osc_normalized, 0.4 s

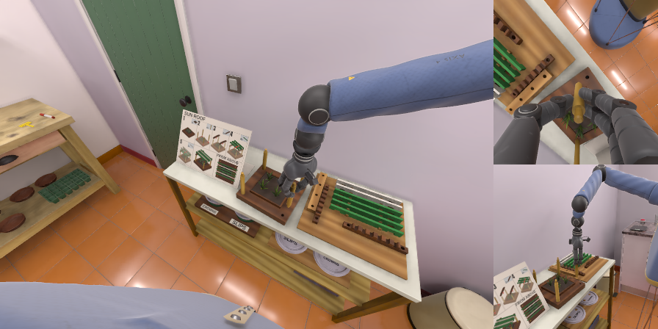R 591 71 188, 7 0 -100, -68 73 -5, 7, tips 0 -14 176, 15 14 178, -15 17 177. Base. Camera 130 34 747, 63 33 -70, 46 -89 0

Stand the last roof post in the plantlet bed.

[-0.145, 0.046, -0.104, 0.005, 0.007, 0.012, 1.00, 0.000, 0.000, 0.000, 0.000, 0.000, 0.000, 0.000, 0.000, 0.000, 0.000, 0.000, 0.000]
